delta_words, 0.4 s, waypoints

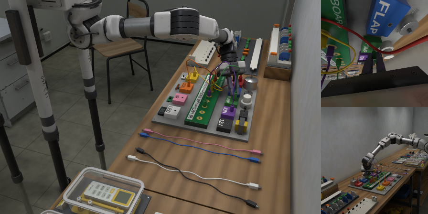R 295 616 1038, 12 76 -64, 98 0 18, 11. Base. Camera 677, 0 55 83, 100 0 0

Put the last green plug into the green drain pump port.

R right 1 down 14 close 11
